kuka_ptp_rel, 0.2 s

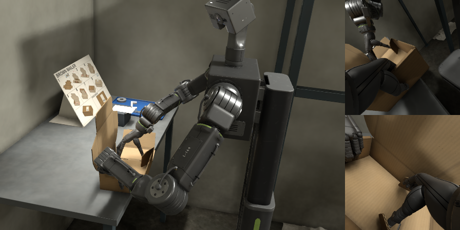R joints 42 41 -75 120 23 -71 71, 422 -69 913, -11 12 -99, 98 16 -9, 81, tips 11 -11 103, 18 89 104, 3 89 106, -11 90 102, -23 87 86. L joints 26 43 -48 102 84 -66 -63, 400 118 889, -2 -9 -100, 11 99 -9, 4, tips 12 -30 104, 20 -47 104, 4 -45 105, -11 -43 102, -23 -43 92. Torso joints 830. Base. Camera 82 1271 1699, 12 -91 -39, -98 -16 7

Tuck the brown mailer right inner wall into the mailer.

R: PTP_REL {A1 -0.91, A2 -0.03, A3 -0.31, A4 1.49, A5 -1.32, A6 -1.08, A7 0.94}
R: SET_thumb({thumb_x 1.6, thumb_y 0.3, thumb_z -0.1})
L: PTP_REL {A1 -0.01, A2 0.00, A3 -0.01, A4 0.06, A5 -0.04, A6 0.01, A7 0.06}
L: GRIP(0.0)
